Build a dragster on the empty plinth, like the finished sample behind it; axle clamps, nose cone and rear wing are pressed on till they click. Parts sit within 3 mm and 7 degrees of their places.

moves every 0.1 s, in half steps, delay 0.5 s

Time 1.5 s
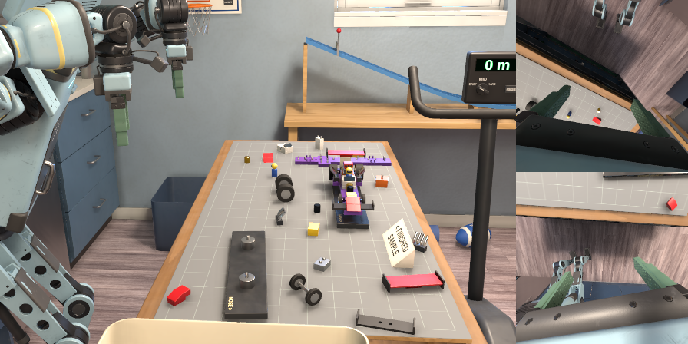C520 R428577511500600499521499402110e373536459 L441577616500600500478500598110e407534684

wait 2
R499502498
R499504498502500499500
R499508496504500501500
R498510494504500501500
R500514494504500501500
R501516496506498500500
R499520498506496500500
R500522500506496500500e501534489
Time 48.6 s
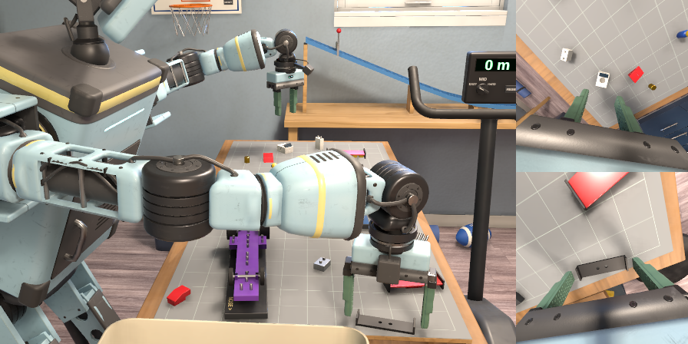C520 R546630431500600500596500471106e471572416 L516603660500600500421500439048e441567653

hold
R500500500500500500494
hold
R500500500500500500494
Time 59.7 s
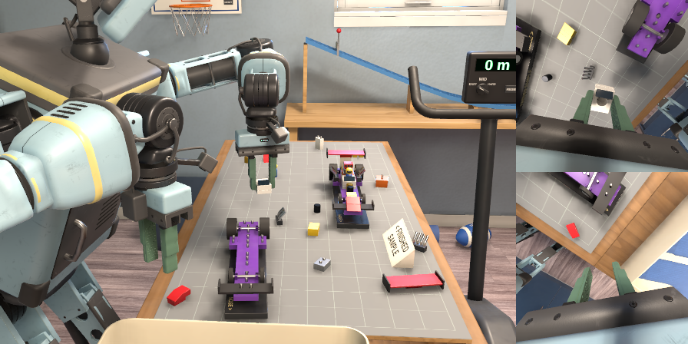C520 R460602426500600499572500430038e413560367 L498613527500600501402500480031e495553607

L486508386498512499500
L488516408500510500500
L494524441500506500500
L499528470498504499500
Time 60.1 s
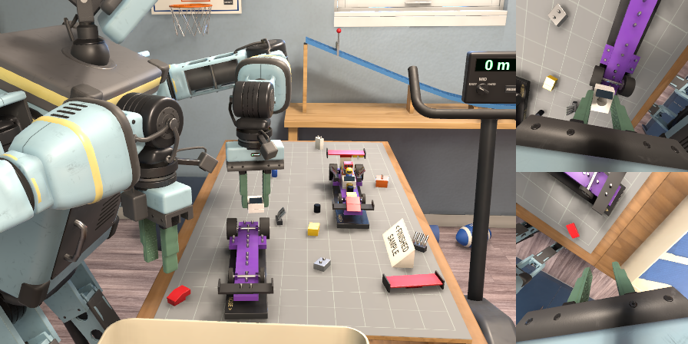C520 R460602426500600499572500430038e413560367 L494613499500600501401500490031e502551579

L501520490
hold
hold
hold
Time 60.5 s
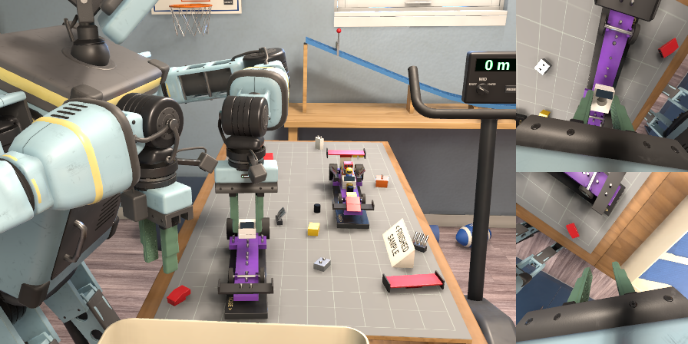C520 R460602426500600499572500430038e413560367 L491615477499600501400499498031e501553554

L501504503
L503508503
L503510503
L501510503
L500510500
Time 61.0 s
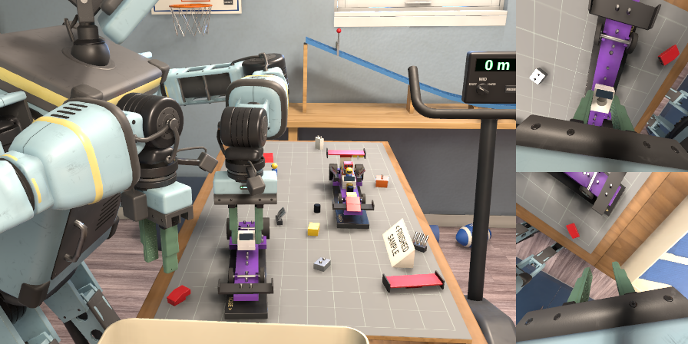C520 R460602426500600499572500430038e413560367 L491618474500600500400500499031e501556551

L500510500
L500508500
L500506500
hold
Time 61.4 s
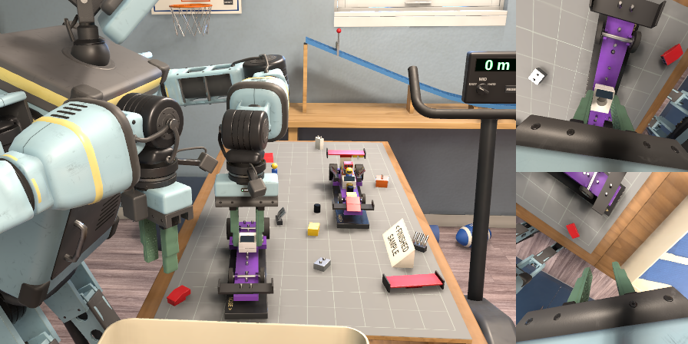C520 R460602426500600499572500430038e413560367 L492620475500600500400500499031e501557551

hold
L500502500500500500510
L500502500500500500509
hold
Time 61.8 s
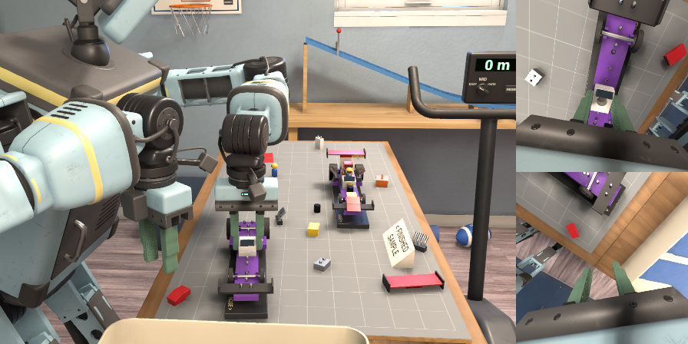C520 R460602426500600499572500430038e413560367 L492622475500600500400500499031e501558551

hold
L500486500
L499464502
L501456509500498500500
L500464521500494500500
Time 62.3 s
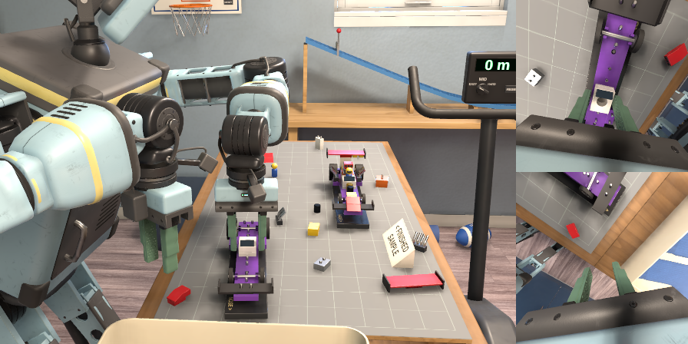C520 R460602426500600499572500430038e413560367 L492622475500600500400500499040e501558551

L497478547500486500492e505476544
L497492581500478500500
L497502608500472500500
L496506623500468500500
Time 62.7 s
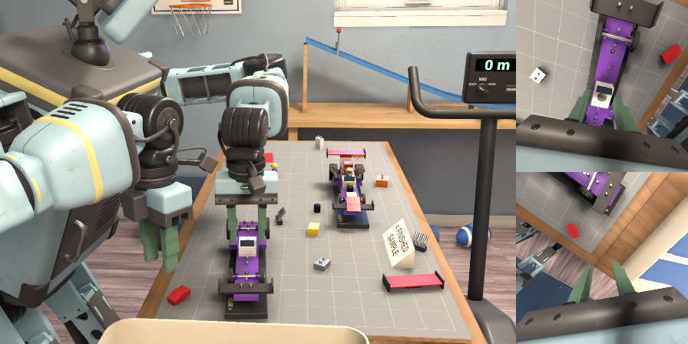C520 R460602426500600499572500430038e413560367 L491617475500600500400500499040e501556551

L497506629502464501500
L496506631501464503500
L495508633501464503500e470500633
L495508633500464500500
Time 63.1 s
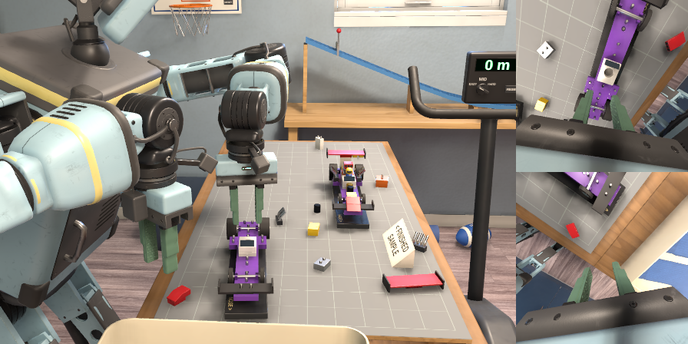C520 R460602426500600499572500430038e413560367 L491613488500600500401500486032e502552561

L497506629500466500500
L501506628502466501500
L512508628502464501500e419520621
L522508627502464501500e409524614
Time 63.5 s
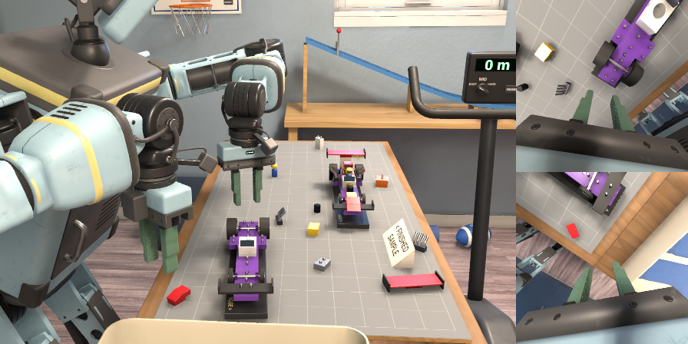C520 R460602426500600499572500430038e413560367 L490615516500600500408500461032e501552588

Re498496499 L524508629502466501500e396526608
L517506636502466501500
L504506638501464498500
L488510637500464500500
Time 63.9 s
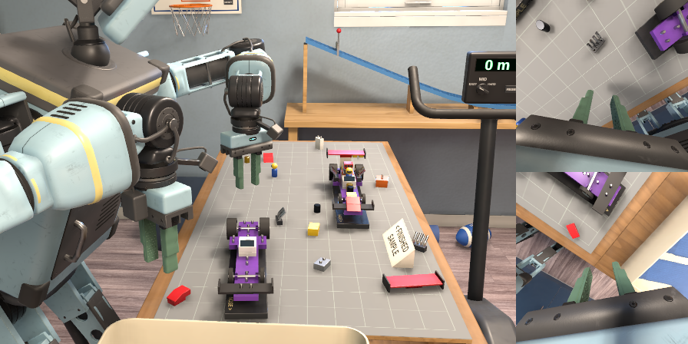C520 R460602426500600499572500430038e413561367 L490616544500600500421500439032e489554618

L478506636502466501500
L467506628502466501500
L471508625503464499500e372542520
L484508627503464499500e392538510
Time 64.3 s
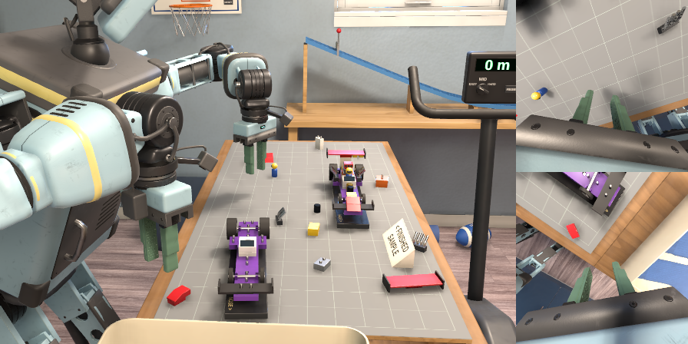C520 R460602426500600499572500430038e412560367 L494618576500600500443500418032e459563646

L496512625502466501500e415526502
L499516621502468501500e434518498
L499520601502474501500e455512496
L500522567500482500500e472506497
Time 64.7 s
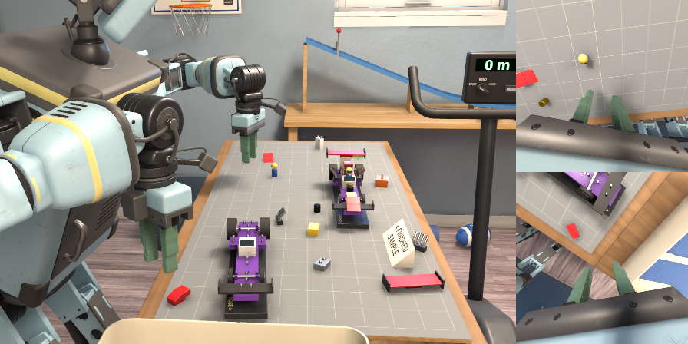C520 R460602426500600499572500430038e413560367 L488620604500600500466500406032e429572655

L501518536e488500498
L502510513502496501500e498502499
hold
hold
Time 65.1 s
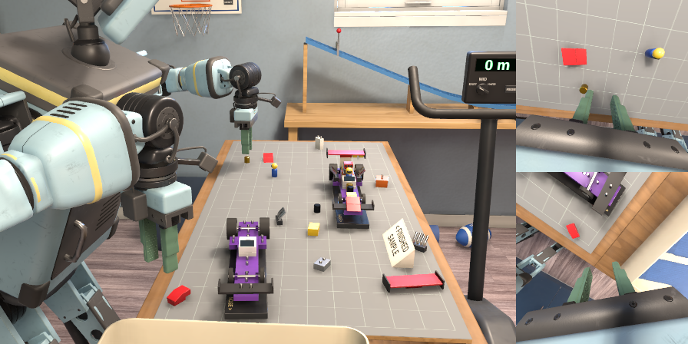C520 R460602426500600499572500430038e413560367 L487622627500600500487500401032e416576655

hold
L502506501501502498500
L502514501
L503522499
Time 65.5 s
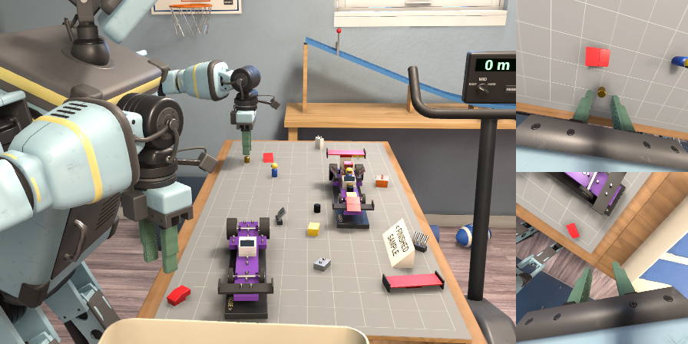C520 R460602426500600499572500430038e413560367 L487625634500600500493500400032e412577654

L501526498
L500522500
L500514500
L500508500
L502504501
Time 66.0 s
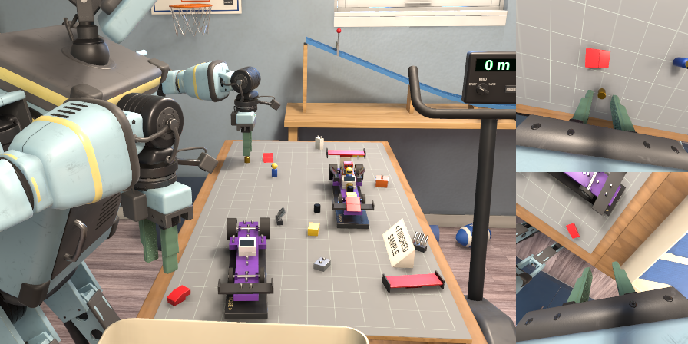C520 R460602426500600499572500430038e413560367 L487627634500600501493501400032e412577654

hold
L500500500
L498500499500500500468
hold
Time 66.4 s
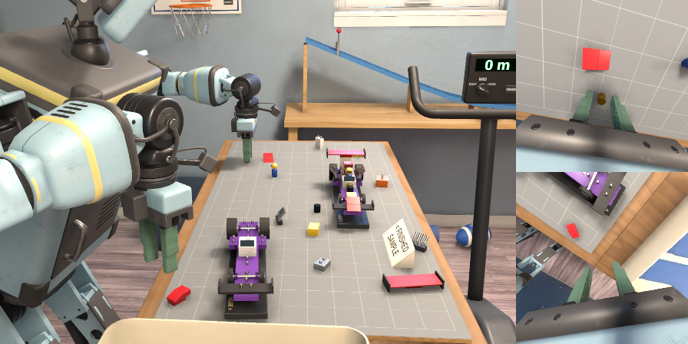C520 R460602426500600499572500430038e413560367 L487631634500600501493501400032e412577654

L500500500
hold
hold
hold
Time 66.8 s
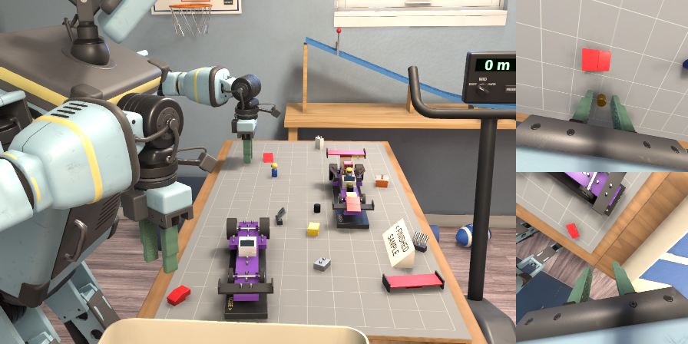C520 R460602426500600499572500430038e413560367 L487632634500600501493501400032e413577654

L501480498
L501462490500502500500
L503456465500508500500e516502501
L505460439500514500500
L507460412500520500500
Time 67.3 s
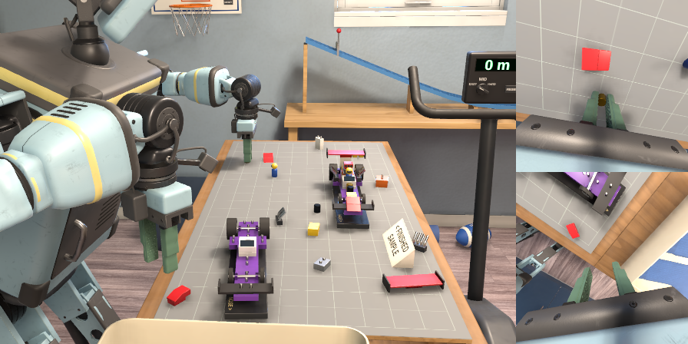C520 R460602426500600499572500430038e413560367 L487632634500600501493501400014e412577654

L508462391499526502500
L507470378499528502500
L511480373500530500500
L519484374500530500500
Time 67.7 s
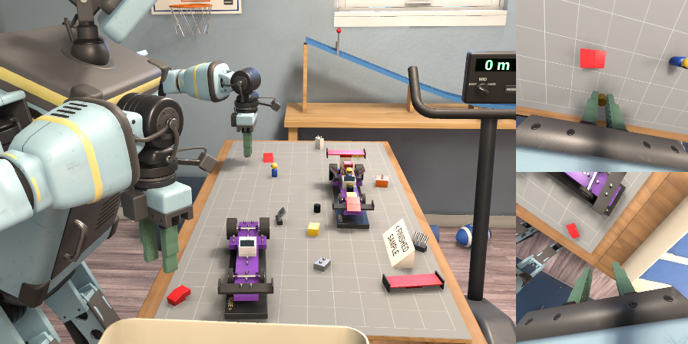C520 R460602426500600499572500430038e413560367 L487626631500600500490500400014e414576654

L526484374497530501500
L524484373497530501500e633456452
L516482371498530499500e628450436
L502482368500530500500e623448424
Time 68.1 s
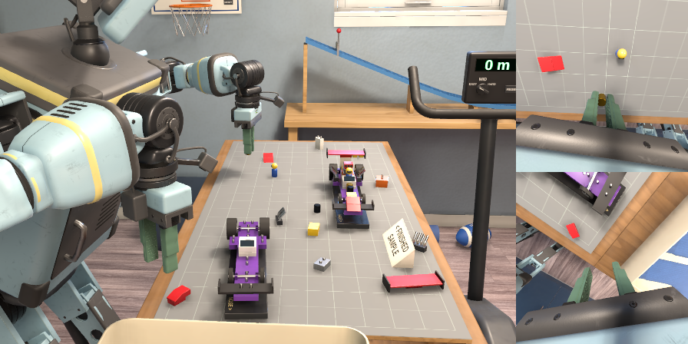C520 R460602426500600499572500430038e413560367 L489618609500600501472501404014e428572655

L493484370500530500500
L497482373498528499500
L505482373497528501500
L510484371497530501500e582466381
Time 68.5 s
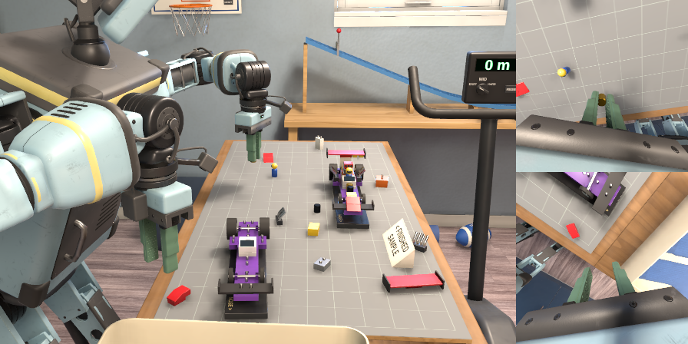C520 R460602426500600499572500430038e413560367 L494614581500600501452501413014e455564648

L512484370498530499500
L512482371498530499500
L509484373498530499500
L512482371498530499500
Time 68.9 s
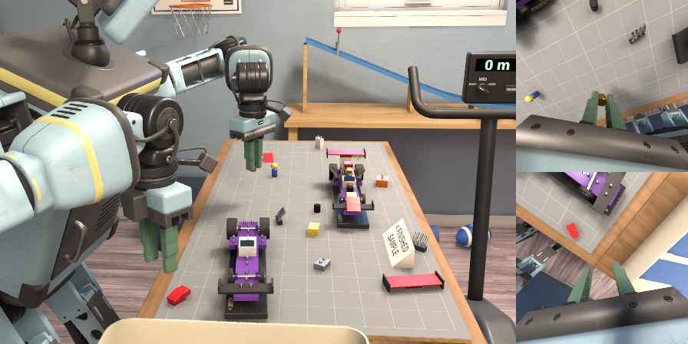C520 R460602426500600499572500430038e413560367 L494610553501600501434501425014e480554629

L514482372498530499500e521486375
L512484376501530498500
L511484382499528497500
L510486404498522499500
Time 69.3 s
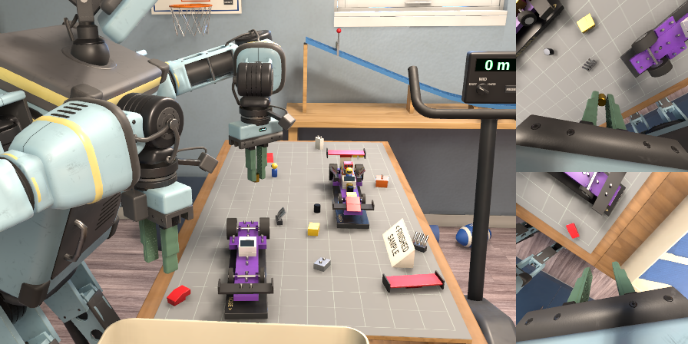C520 R460602426500600499572500430038e413560367 L496606521500600500417500444014e498547595

L508490435498516499500
L507494471
L504498493
L502500501
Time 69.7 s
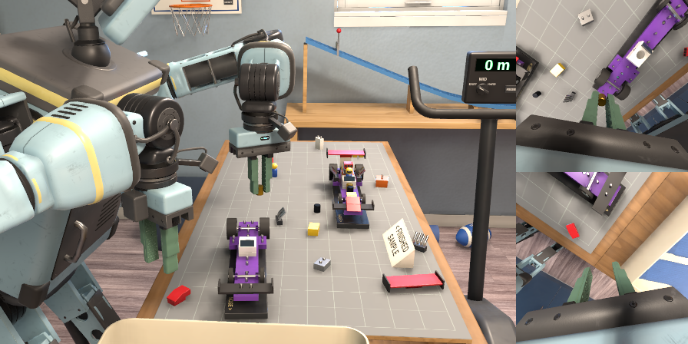C520 R460603426500600499572500430038e413560367 L498604497500600501408500462014e501546574

hold
B500501499
B500503490
B500507473
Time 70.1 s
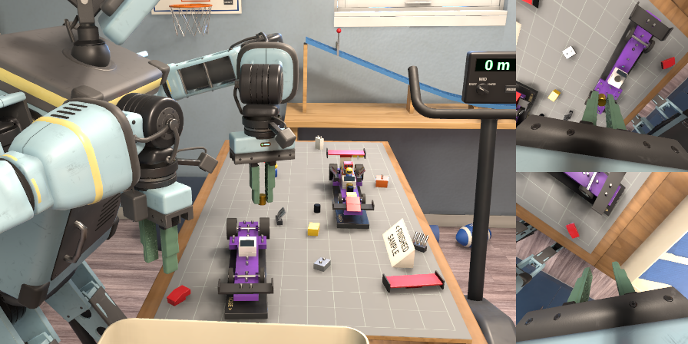C520 R460602426500600499572500430038e413560367 L499601482500600500404500473014e500546560

B500512456
B501516444
B501517440
B501516442
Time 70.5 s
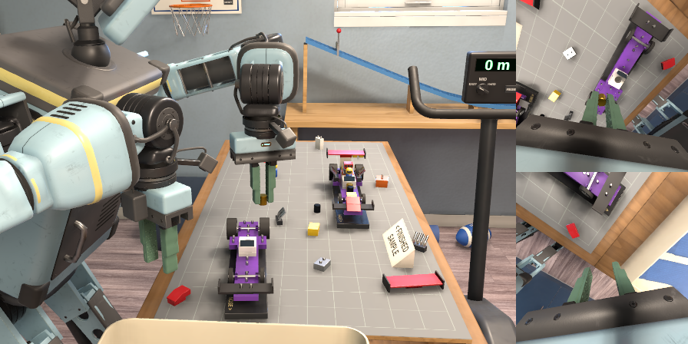C520 R460602426500600499572500430038e413560368 L499601482500600500404500473014e501546560

B501513453
B501509470
B500504488
hold
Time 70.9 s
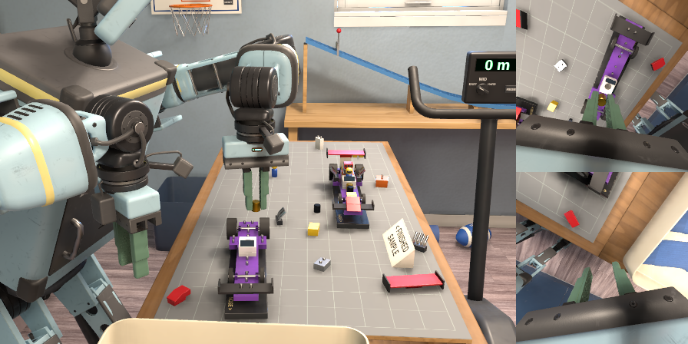C520 R447602423500600499559500420038e390560373 L494601472500600500401500489014e509546548

hold
hold
hold
hold
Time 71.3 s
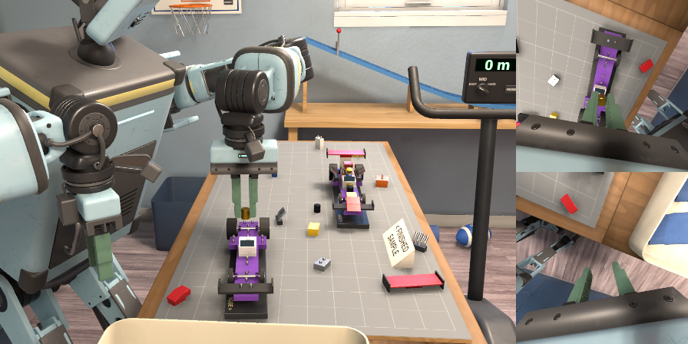C520 R439602422500600499551500414038e378560377 L491601466500600500400500499014e513546541

L502530500
L502558498
L502572498
L502562498498500500500
L500540500
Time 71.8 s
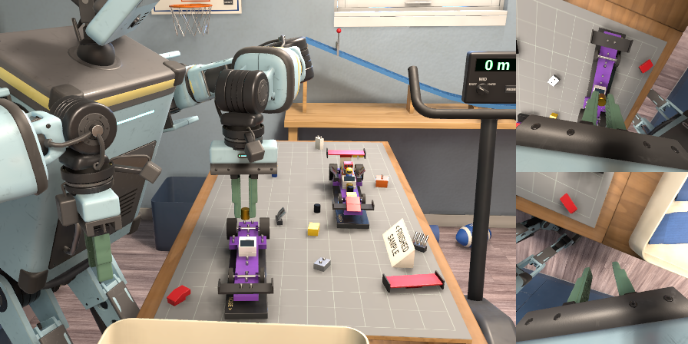C520 R439602422500600499551500414038e378560377 L491601466500600500400500499014e513546541

hold
hold
hold
L500500500
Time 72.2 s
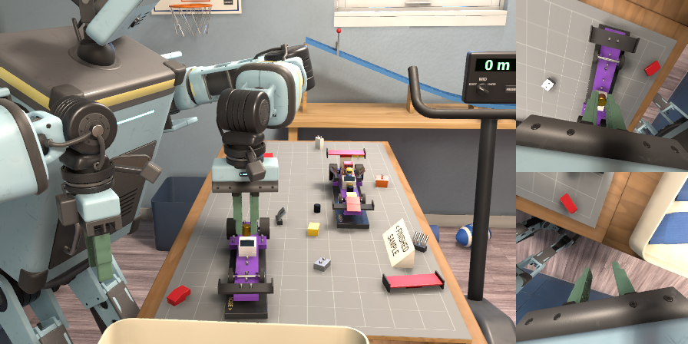C520 R439602422500600499551500414038e378560378 L492613466500600500400500499014e514553540

L500504500
L500508500
L500512500
L500512500
L500512500
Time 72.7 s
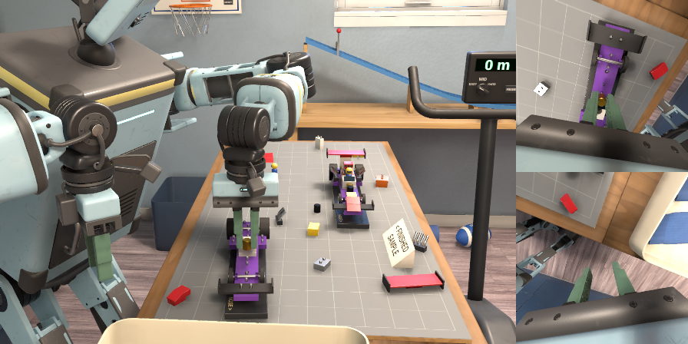C520 R439602422500600499551500414038e378560378 L492616466500600499400500499014e514554540

L500512500
L500510500
L500508500
L500508498
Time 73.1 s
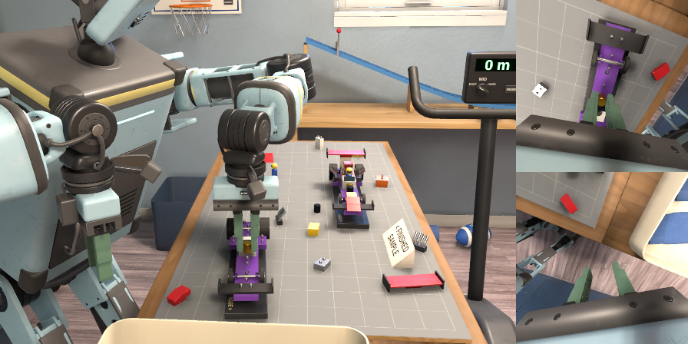C520 R439602422500600499551500414038e378560378 L492618466500600499400500499014e514555540

L500508500
L500506500
hold
hold
